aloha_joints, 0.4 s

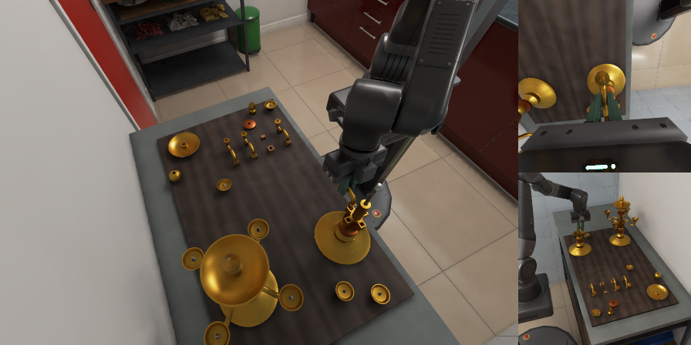R joints -45 27 92 6 56 -48, 414 291 1072, -1 12 -99, -100 1 1, 10. Torso joints 536. Base. Camera 686 476 1581, -18 -51 -84, -92 40 -4
[-0.784, 0.478, 1.610, 0.113, 0.978, -0.839, 0.09, 0.536, 0.000, 0.000, 0.000]

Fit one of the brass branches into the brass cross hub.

[-0.789, 0.491, 1.628, 0.121, 0.952, -0.850, 0.00, 0.537, 0.000, 0.000, 0.000]
